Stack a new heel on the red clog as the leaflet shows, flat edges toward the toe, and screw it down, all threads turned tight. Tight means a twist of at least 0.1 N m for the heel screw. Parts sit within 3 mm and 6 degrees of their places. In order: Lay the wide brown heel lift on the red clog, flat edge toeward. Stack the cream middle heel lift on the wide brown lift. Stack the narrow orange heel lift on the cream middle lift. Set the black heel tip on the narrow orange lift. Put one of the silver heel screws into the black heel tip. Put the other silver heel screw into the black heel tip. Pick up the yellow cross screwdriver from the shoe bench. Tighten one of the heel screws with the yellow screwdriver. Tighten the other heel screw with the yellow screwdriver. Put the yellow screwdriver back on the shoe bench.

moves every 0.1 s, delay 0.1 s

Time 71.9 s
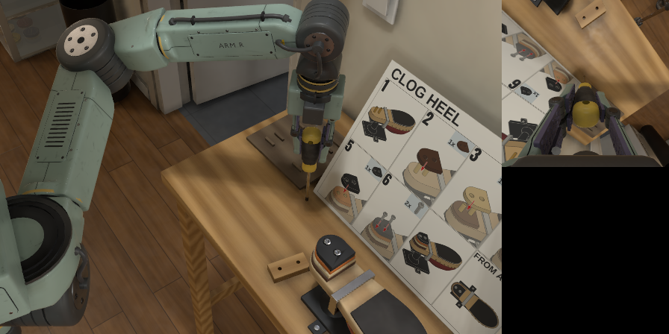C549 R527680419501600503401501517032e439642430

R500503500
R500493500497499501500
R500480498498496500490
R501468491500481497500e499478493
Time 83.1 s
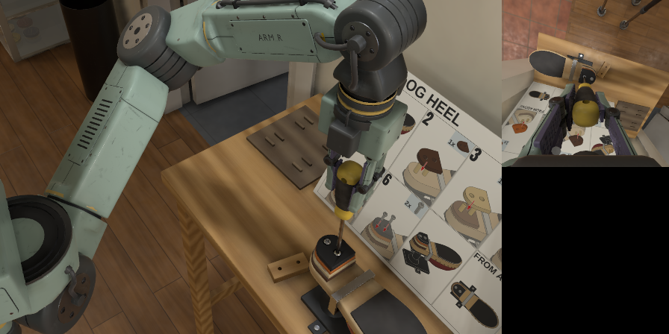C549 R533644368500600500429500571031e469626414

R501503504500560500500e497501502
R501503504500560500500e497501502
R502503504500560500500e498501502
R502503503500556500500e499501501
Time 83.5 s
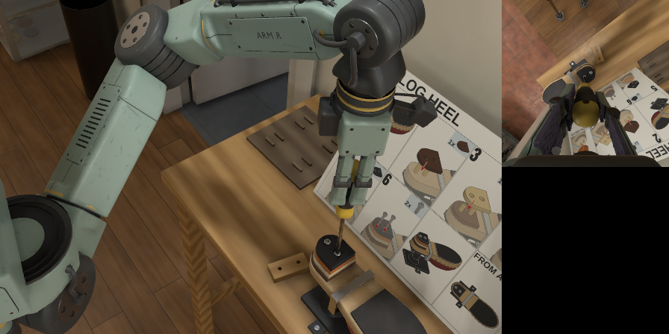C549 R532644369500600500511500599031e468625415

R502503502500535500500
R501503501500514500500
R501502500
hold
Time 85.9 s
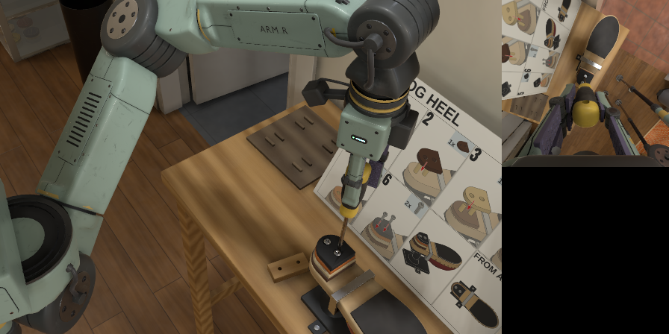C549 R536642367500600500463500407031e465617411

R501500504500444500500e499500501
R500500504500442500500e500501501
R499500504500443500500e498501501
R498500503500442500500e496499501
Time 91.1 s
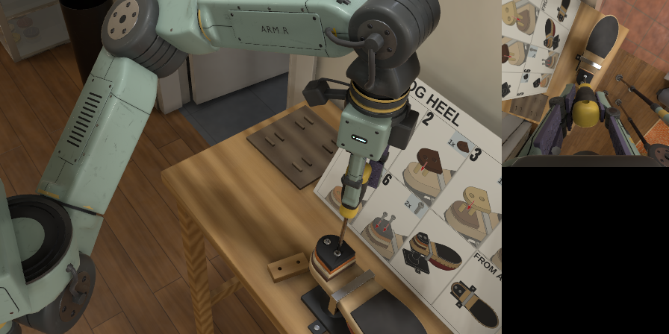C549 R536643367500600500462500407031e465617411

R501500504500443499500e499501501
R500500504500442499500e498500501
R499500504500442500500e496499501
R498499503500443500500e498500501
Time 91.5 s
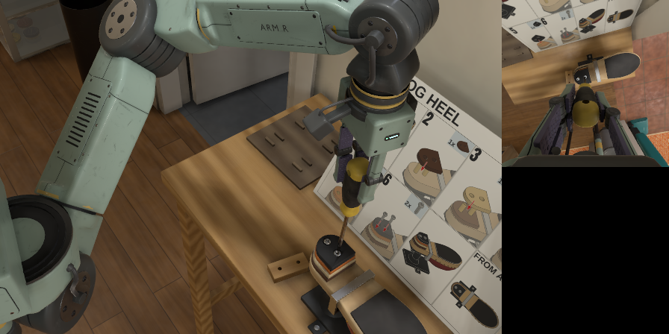C549 R536643369501600500546500411031e464617411

R498500503500447500500e497500502
R499505502500467500500
R500508500500492500500
R501507499500521500500
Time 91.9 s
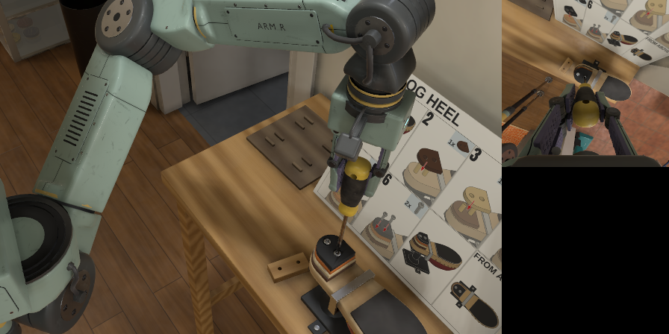C549 R536643370500600501589500454031e463617411

R502507498500543501500
R503507497499553501500
R502507497499556501500e515521504
R501507497500556501500e507511502
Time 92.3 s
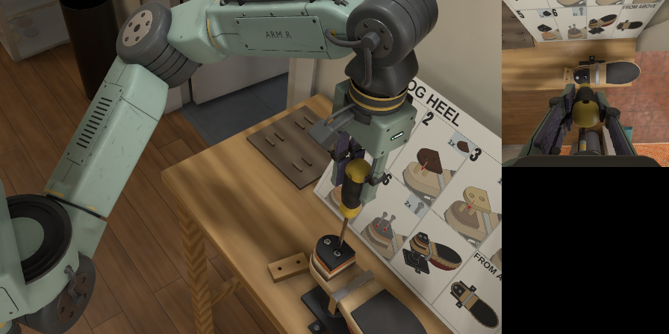C549 R536643369501600501546500411031e469623413

R500507497500556501500e503506502
R499507497500555501500e501504502
R499507498500556501500e500503501
R498507498501557501500e500503501
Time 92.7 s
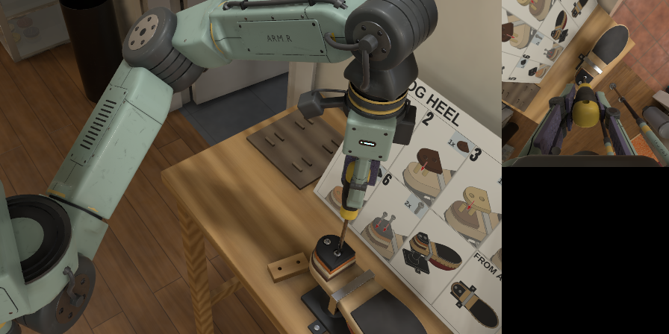C549 R536643367501600500466501406031e471625413

R498507499501556501500e500503502
R497507500501555501500e499503503
R497507501501555501500e498502503
R497507501501557501500e497502503
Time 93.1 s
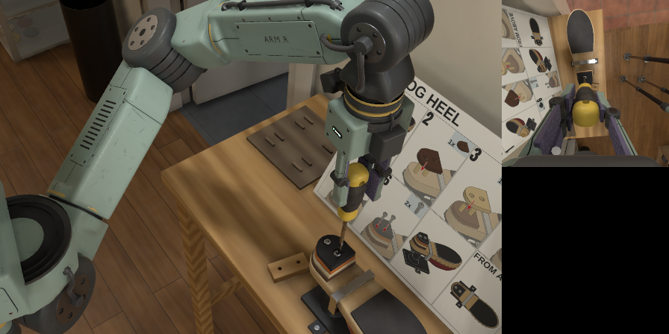C549 R534644366501600500408501462031e471626414

R498507502501556501500e497502502
R498507502501556501500e497503503
R498507503501555500500e497503503
R498507504501556500500e496502504
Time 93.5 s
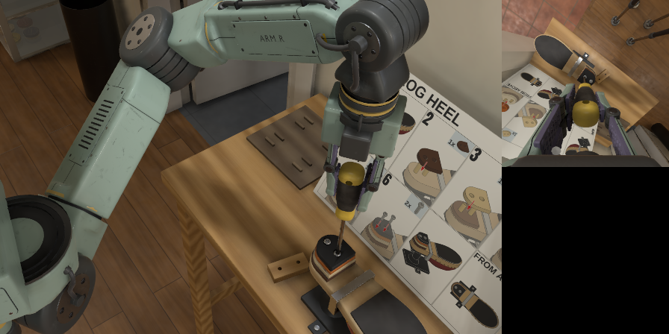C549 R533644367500600500409501542031e470626414

R499507504501556500500e496502503
R500507505501556501500e497502503
R501507505501556501500e498502502
R501507505501555501500e498502502
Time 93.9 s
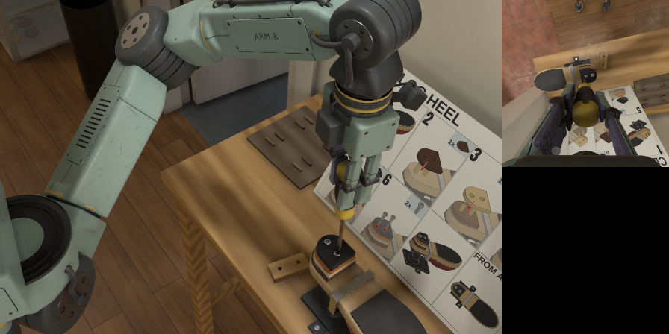C549 R532644368501600499469501595031e468626415

R501507505501553501500e499502502
R502507503501532501500e500502501
R501507502502513501500
hold
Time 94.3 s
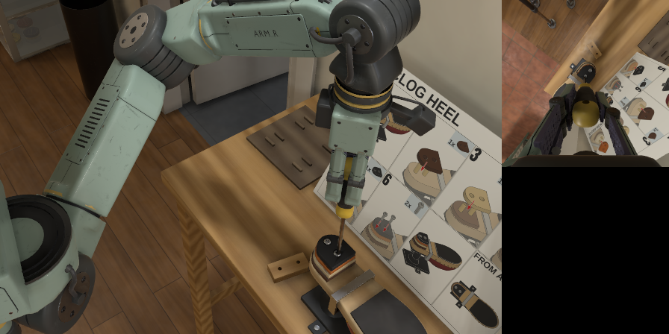C549 R532644369501600499528501596031e467626415

hold
R501500501e499495498
R501494501501498501500e496488495
R500493500501485501500e492484494
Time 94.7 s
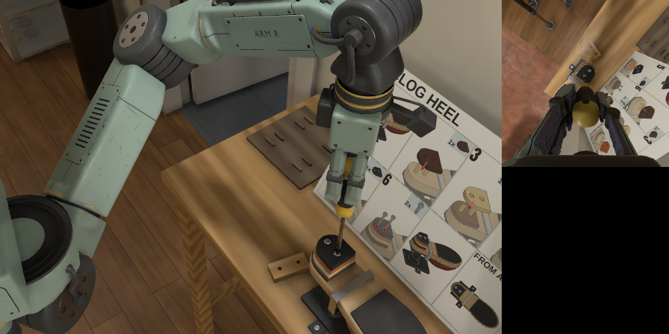C549 R533643369501600500528500596031e467625415

R500496500500469500500e489483495
R501499501500457499500e486482495
R501500501499449499500e491489497
R500499501499448500500e495494498
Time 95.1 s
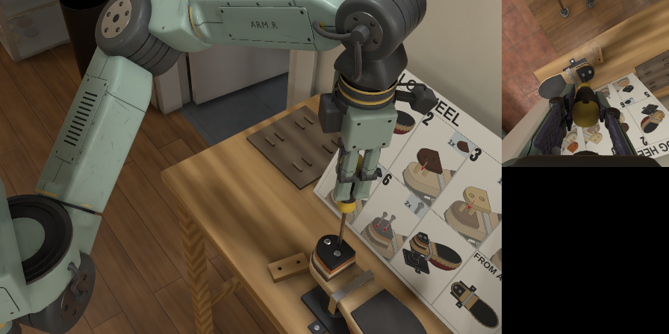C549 R533642370500600501476500597031e463618412

R500500501500448500500e498497499
R501500500500446500500e501501500
R501500500500446500500e503503501
R501499501500447500500e501501500
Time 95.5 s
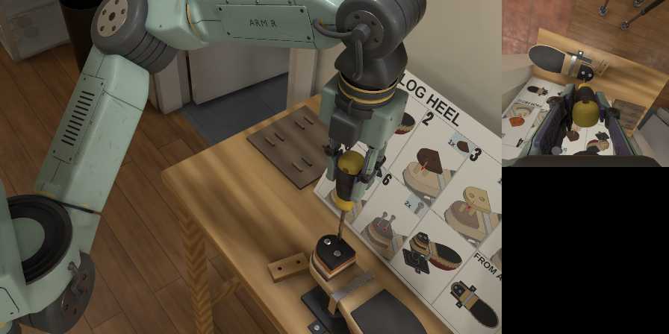C549 R533642370500600500414500551031e462617412

R501499500500446500500e500500500
R500500500500447500500e502502501
R500500501500446500500e499499500
R501500501500446500500e498498499
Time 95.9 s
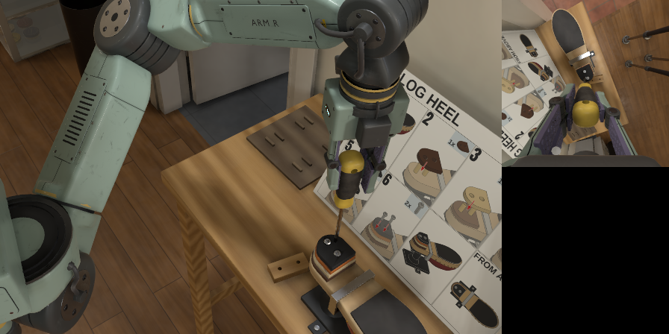C549 R533642370500600500404500472031e462617412

R501499500500446500500e500501500
R501500500500446500500e502503501
R501500501500447500500e498498499
R501499501500445500500e498498499
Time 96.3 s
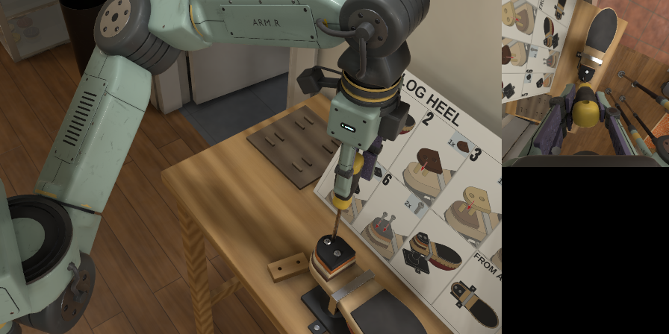C549 R534642370500600500464500407031e462617412

R500499501500445499500e500501501
R501500500500446499500e500501501
R501500500500447500500e501500500
R501499500499447500500e503503501
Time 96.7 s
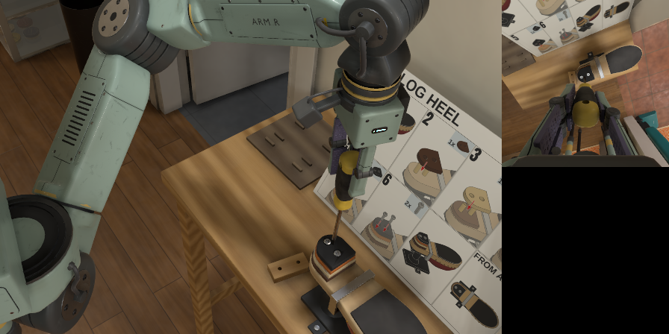C549 R534641371500600500534500406031e462617412

R501500501499446500500e499500500
R500500501500446500500e498498499
R500499501500446500500e501501500
R501499500500453500500e501501500
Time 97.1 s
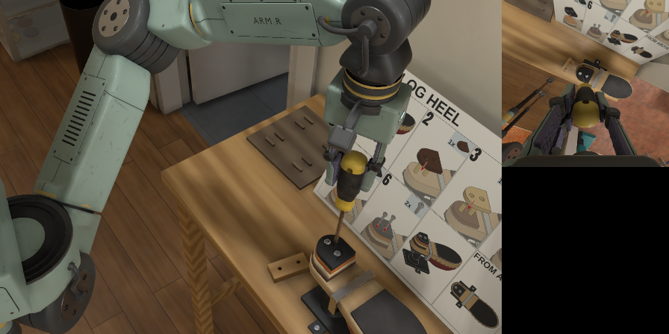C549 R534641371500600500592500461031e462616412

R501500501500464500500e503503501
R500500500500479500500
hold
R500500500500499500500
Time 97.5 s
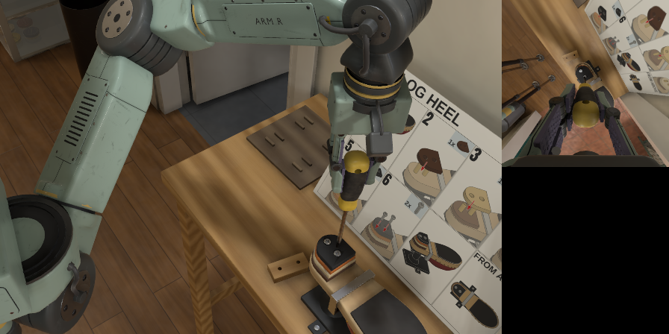C549 R535641371500600500600500504031e463617412

hold
R500500500500502500500
R501502498500512500500
R502505496500523500500
R502504497500529500500
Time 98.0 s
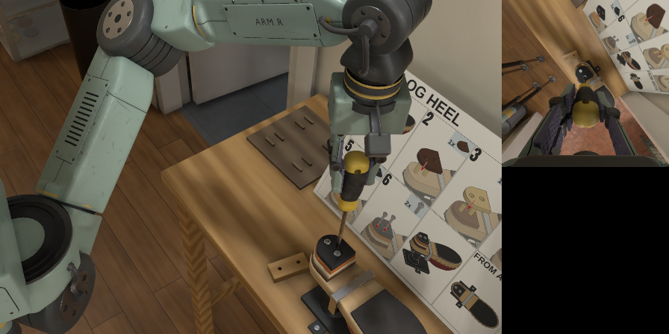C549 R535642371500600500600500497031e464618412

R501502498500527500500
R500502499500516500500
R500504500
R500504500500501500500
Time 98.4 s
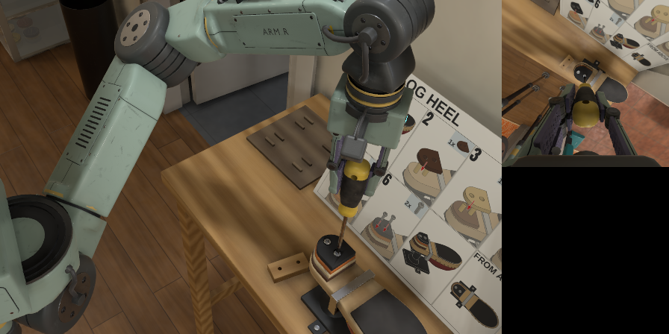C549 R535643370500600500592500462031e468624414

R500504500500502500500
R500503500500510500500
R501503499500520500500e504506501
R502503499500533501500e503503500
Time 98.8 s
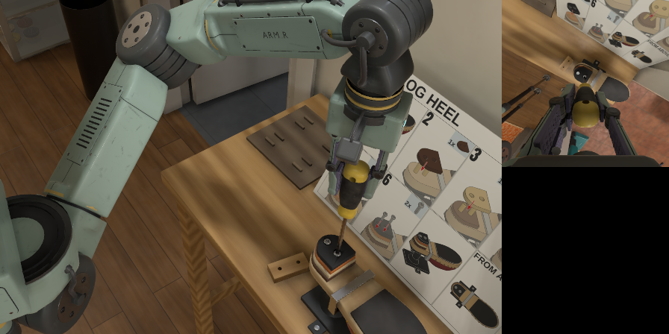C549 R535644370501600500589499455031e469625414

R502503498500540501500e502501499
R501502499501526500500
R500502499501511500500
hold
